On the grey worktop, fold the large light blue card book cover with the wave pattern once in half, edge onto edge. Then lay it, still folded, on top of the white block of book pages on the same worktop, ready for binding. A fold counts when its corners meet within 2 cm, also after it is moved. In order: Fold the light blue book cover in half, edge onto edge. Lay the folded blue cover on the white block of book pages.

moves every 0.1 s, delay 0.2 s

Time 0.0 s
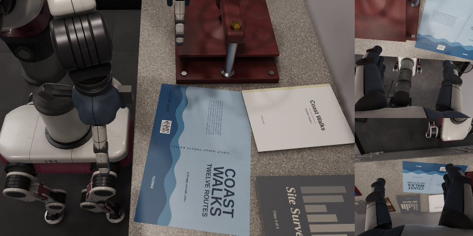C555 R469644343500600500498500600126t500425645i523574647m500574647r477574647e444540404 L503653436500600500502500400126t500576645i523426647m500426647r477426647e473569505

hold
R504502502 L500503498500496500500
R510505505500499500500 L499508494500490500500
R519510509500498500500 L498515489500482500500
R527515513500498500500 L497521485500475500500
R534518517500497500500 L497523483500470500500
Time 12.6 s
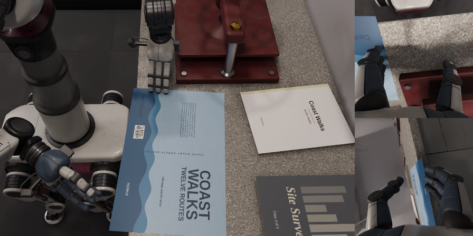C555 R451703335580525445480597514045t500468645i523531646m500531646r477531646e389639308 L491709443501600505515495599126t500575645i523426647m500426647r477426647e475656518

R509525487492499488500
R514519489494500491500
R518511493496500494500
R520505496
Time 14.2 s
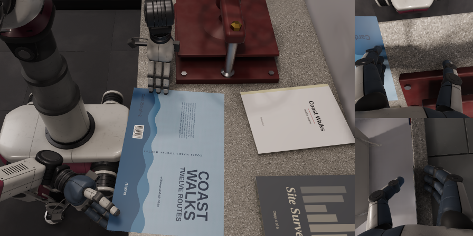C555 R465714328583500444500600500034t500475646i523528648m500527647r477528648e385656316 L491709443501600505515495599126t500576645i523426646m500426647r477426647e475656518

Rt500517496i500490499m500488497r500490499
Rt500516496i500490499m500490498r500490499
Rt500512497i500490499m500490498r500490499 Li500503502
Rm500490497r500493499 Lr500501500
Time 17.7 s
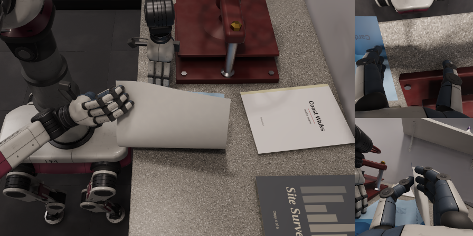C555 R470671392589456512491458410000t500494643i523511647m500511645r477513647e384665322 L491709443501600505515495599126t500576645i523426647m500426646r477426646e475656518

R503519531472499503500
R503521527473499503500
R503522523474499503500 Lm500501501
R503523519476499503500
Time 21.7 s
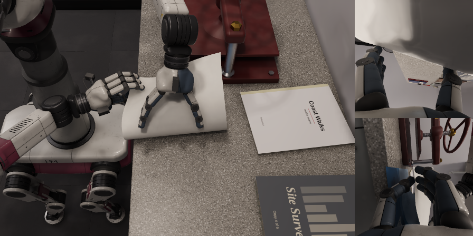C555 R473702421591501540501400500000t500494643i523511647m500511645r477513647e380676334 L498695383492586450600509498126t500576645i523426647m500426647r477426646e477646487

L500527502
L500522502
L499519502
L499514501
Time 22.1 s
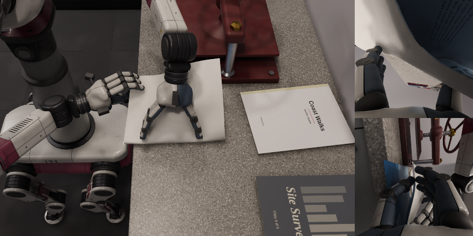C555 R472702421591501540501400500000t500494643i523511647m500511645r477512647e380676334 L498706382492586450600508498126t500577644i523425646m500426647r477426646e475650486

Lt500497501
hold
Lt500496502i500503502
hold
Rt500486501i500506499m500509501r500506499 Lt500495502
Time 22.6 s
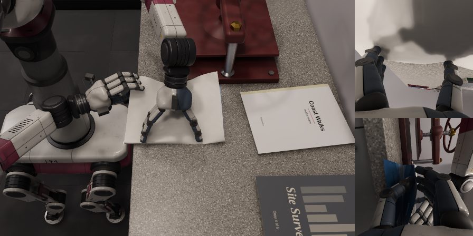C555 R473703421591501540501400500000t500493643i523511647m500511645r477512647e380676334 L498708383492586450600507497126t500578644i523424646m500426647r477426646e474651486

Ri500507499m500511502r500508500 Lt500495502i500503502
Rt500486501i500507499r500508500 Li500504501
Rt500484501i500509500m500511502r500510501 Lt500494502i500504501
Rt500485501i500510501m500511501r500510501 Lt500494503
Ri500511501m500510501r500510501
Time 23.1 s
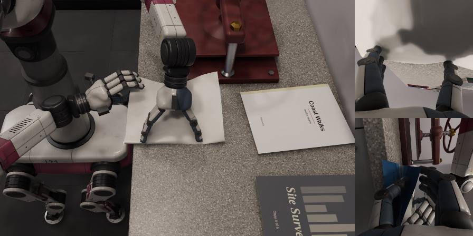C555 R472702421591501540501400500024t500479644i523519646m500521647r477520647e380676334 L498709383493586450600507497126t500578644i523425646m500426647r477426646e474651486

Ri500511500m500510500r500510500 Lt500493503
Ri500510500m500510500r500510500 L500506501
Ri500510500m500510499r500510499 Lt500492503i500505502
Ri500509500m500508499r500509499
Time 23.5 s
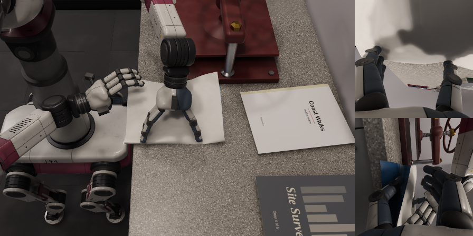C555 R473702421591501540501400500046t500469645i523532647m500533647r477532647e380676334 L498709383493586450600507498126t500577644i523425646m500426647r477426646e474651486

Ri500507500 Li500506503
Rr500504500
R501501499500500499500m500501500 Lt500492503i500507503
hold
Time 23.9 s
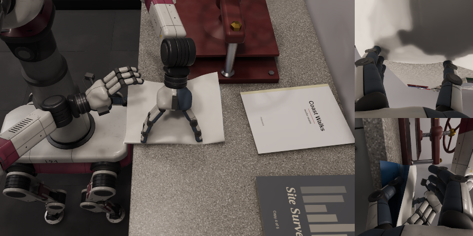C555 R473702421591501540501400500054t500469645i523540647m500540646r477540646e380676334 L498709383493586450600507498126t500577645i523424646m500426647r477426646e474651486

hold
R501500500 Li500508503
Re507499496
Re514498493
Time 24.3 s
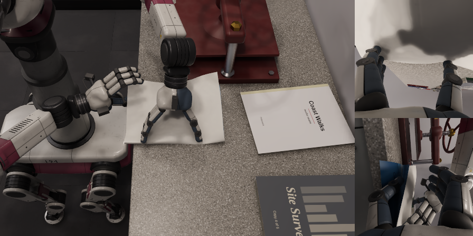C555 R473702421591500540500400500054t500469645i523541647m500541646r477541647e380676334 L498709383493586450600507498126t500577644i523424646m500426647r477426646e474651486

R500501500t500490500i500498500m500498500r500498500e516498492 Lt500491503i500509503
R491500500t500479500i500506500m500506500r500506500e503497495 Lt500491504
R481499501t500467498i500515500m500515500r500515500e490495498
R471499502t500458496i500520500m500523501r500520500 Li500510503
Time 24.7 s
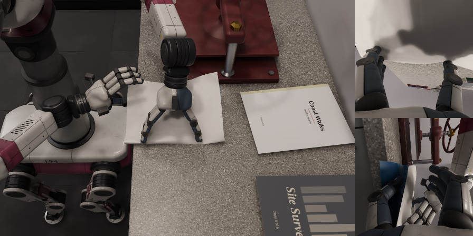C555 R471702421592500540500400500059t500464645i523541647m500541646r477541647e384675331 L498709383493586450600507498126t500577644i523424646m500426647r477426646e474651486

R465500501t500449490i500526500m500527500r500526500
R467499486500499502500t500458490i500521499m500521499r500521499 Li500511504
R476495468500498502500t500478493i500514499m500512499r500514499
R485494454499497503500t500501502 Li500512504
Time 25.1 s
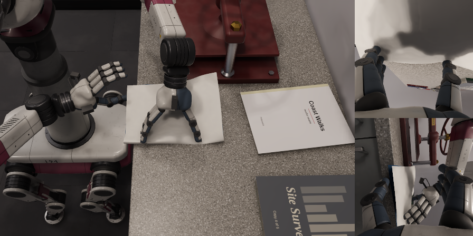C555 R459701420591500541500400500126t500419641i523568647m500569647r477569647e379670328 L498708383493586450600507498126t500576645i523424645m500426647r477426646e474651486

R492494448499497503500t500509506
R496494444499498502500t500510506 Lt500492503i500513505
R497493444498498503500t500507504
R501493444495496505500 Lt500492502i500514505
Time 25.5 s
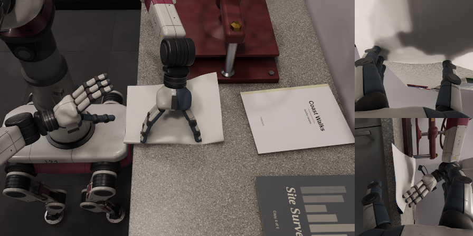C555 R454699399589505545505400502126t500420643i523574646m500574647r477574646e387648312 L498709383493586450600507498126t500576645i523424646m500426647r477426646e474651486

R508492445493495508500
R517491448489493512500
R525490452484491515500e567413504 Li500515505
R531490459482490518500e563412518
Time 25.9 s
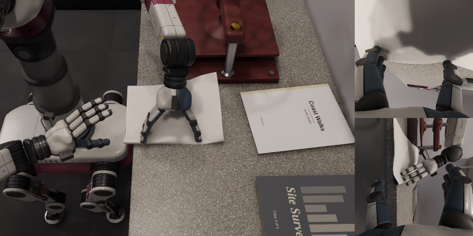C555 R456696377584520551516402513126t500424645i523574646m500574647r477574646e408618303 L498709383493586450600507498126t500576644i523424646m500426647r477426646e474651486

R533490465481490518500e551418528
R534491470480490518500e545426537 Li500516505
R533492473480489518500e541436543 Lt500491504
R532494477480488517500e540447547
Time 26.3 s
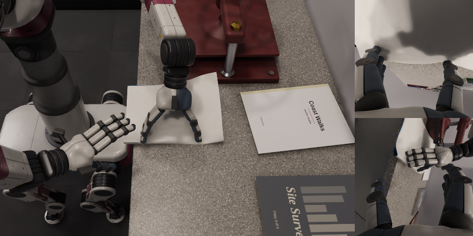C555 R468692362566554552535416542126t500424645i523574646m500574647r477574646e431583314 L498709383493586450600507498126t500576644i523424646m500426647r477426646e474651486

R530496481479487515500 Li500516505
R527498486479485513500 Li500516505
R525500490480484512500
R524502494480484512500
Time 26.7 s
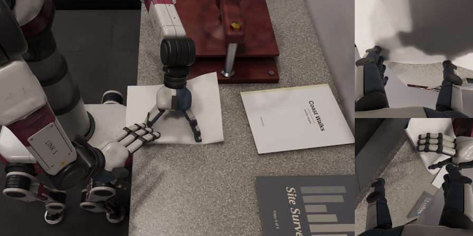C555 R480691354542580543540442571126t500424645i523574646m500574647r477574646e448565334 L498709383493586450600507498126t500576645i523425646m500426647r477426646e474651486

R523503497480483511500 Li500517505
R522504499480483510500
R521504499480482510500
R521505500479482510500
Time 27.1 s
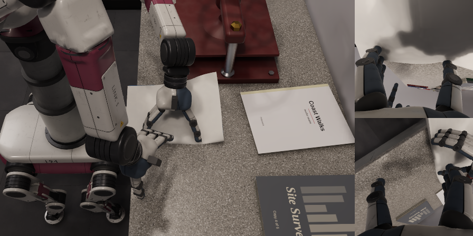C555 R489692352519595525527471592126t500424645i523574646m500574647r477574646e465562361 L498709383493586450600507498126t500576645i523426646m500426647r477426646e474651486

R521506503480483510500
R517514517485487508500
R512523531490492505500
R506528528495496502500e509520524
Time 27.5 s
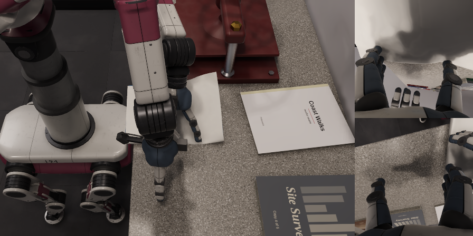C555 R496695354502600501507499600126t500424645i523574646m500574647r477574646e477570391 L498709383493586450600507498126t500576645i523426646m500426647r477426646e474651486

R503529517e509518501 Li500517505
R501528505e509516489
R500524501e508515487 L500504502t500490504
R500515500e505510490 L501492506
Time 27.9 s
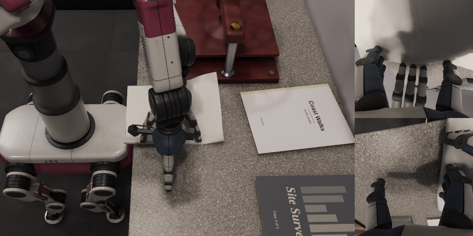C555 R497707362500600496503504600126t500424645i523574646m500575646r477575646e481578397 L498709383493586450600507498126t500576645i523426646m500426647r477426646e474651486

R501510498e503506497 L502476511i500515505
Ri500495502m500495502r500496502e502504501 L502463517t500494502i500508503
R500503498i500493503m500494503r500495502 L500455522501500500500t500503499i500493498e513484525
R498492499i500492504m500493503r500494503 L497458529503500500500t500507497i500487496
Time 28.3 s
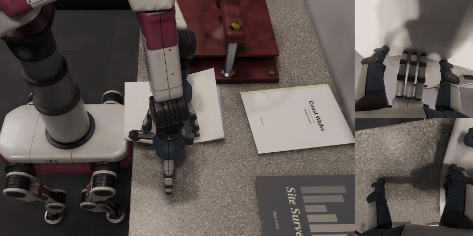C555 R498710362500600499503501600126t500424645i523579644m500578644r477577645e482580393 L498700387492586450600508498124t500567648i523441651m500426647r477426646e478648492

R494479498i500491504m500492504 L492465537506500500500t500508497i500486495
R478480499r500495502e488475498 L488475544509500500500
R462489501i500499500m500499500r500499500e487473471 L484484549510500499500
R460503500i500502499m500502499r500502499e488481445 L483491549511500499500
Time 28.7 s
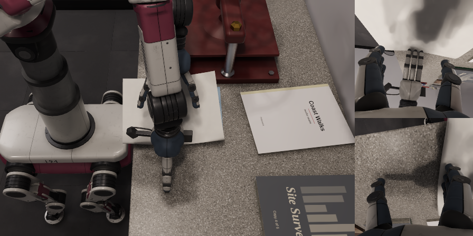C555 R494704362500600497503503600126t500424645i523571648m500572648r477572648e479574394 L496685402494590456600507499126t500574646i523428647m500426647r477426646e482641504

R469513500i500503499e488494426 L483493549512500499500
R483518500e490508431 L483493550512500499500
R493518500e495515451 L483493551511500499500
R499513500e499513475 L482493551511500499500
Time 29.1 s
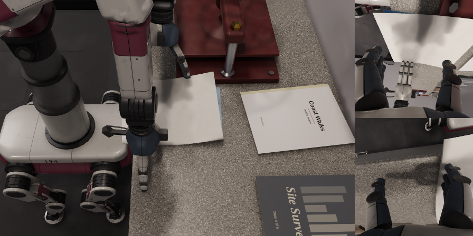C555 R481708362500600497503503600126t500424645i523574647m500574647r477574647e473570368 L489682422496595470600504500126t500576645i523426647m500426647r477426646e483635519

R500507499i500498501e502507493 L483493551512500500500
R503494498i500497501r500498501e508493532 L483493550512500500500
R509480498i500496501m500496501e511486574 L484493550512500499500
R527480499i500496501m500496501r500498501e515498596 L484494549511500499500
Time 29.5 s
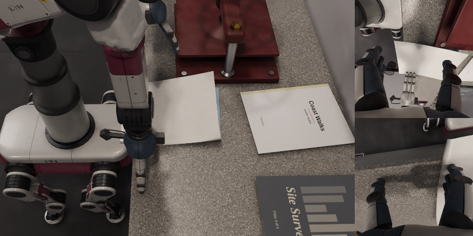C555 R481708362500600499503501600126t500424645i523576646m500576646r477575646e473571365 L481679443498599484600502501126t500576645i523426647m500426647r477426646e482630532

R545489500i500499500m500499500e515517585 L486493544510499499500
R552498499m500501500 L489495531508499500500
R554500497i500501500 L494497518506500500500
R553500498 L497499509
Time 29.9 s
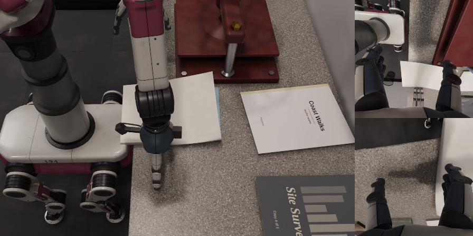C555 R496703362500600497503503600126t500424645i523573647m500573647r477574647e479575398 L476676461500600497600500502126t500576645i523426647m500426647r477426646e480626541

R552501499
R546506499
R538512498 L500500500
R523517498
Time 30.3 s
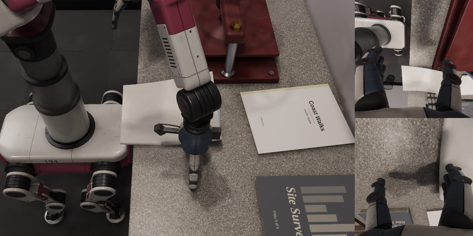C555 R517704362499600497503503600126t500424645i523574647m500574647r477573647e483588405 L475676463500600500600500501126t500576645i523426647m500426647r477426646e479625543

R509519499e505514492
R501514500
R499506500
R499493501
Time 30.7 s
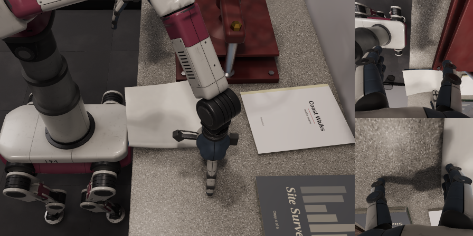C555 R523709361500600497503503600126t500424645i523574646m500574646r477574646e485594402 L475676463500600500600500501126t500576645i523426647m500426647r477426646e479625543

R498479503
R493474515
R487478531500500500500e487472518
R483488542e486469511
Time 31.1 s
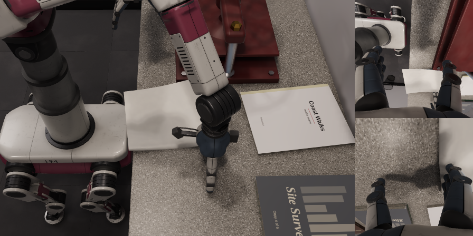C555 R522703364500600497503503600126t500424645i523574647m500574647r477574647e483589406 L475676463500600500600500501126t500576645i523426647m500426647r477426646e479625543

R483495546501500501500e487473507
R482499548502500501500e488479509
R482500549e488481508
R483500546502500500500e490484506
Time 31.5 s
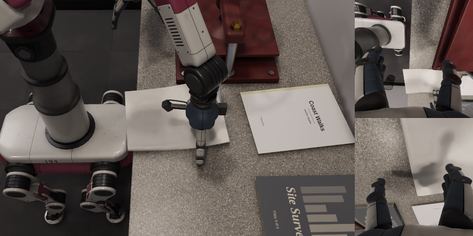C555 R515700382500600498503502600126t500424645i523574647m500574647r477574647e477577411 L475676463500600500600500501126t500576645i523426647m500426647r477426646e479625543

R485500540e491487505
R489500529e494491503
R493500518
R497500509
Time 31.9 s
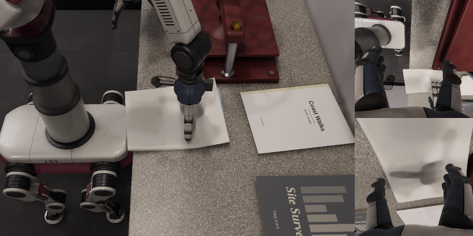C555 R509700399500600500503500600126t500424645i523574647m500574647r477574647e474572414 L475676463500600500600500501126t500576645i523426647m500426647r477426646e479625543

R499500503501500500500
R500500500
hold
hold
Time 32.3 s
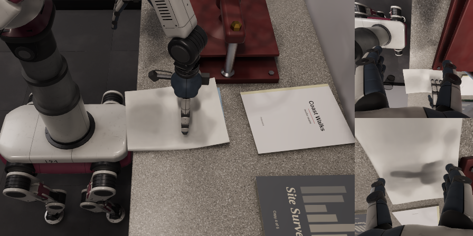C555 R508700401501600500503500600126t500424645i523574647m500574647r477574647e473571414 L475676463500600500600500501126t500576645i523426647m500426647r477426646e479625543

hold
hold
hold
R499500500
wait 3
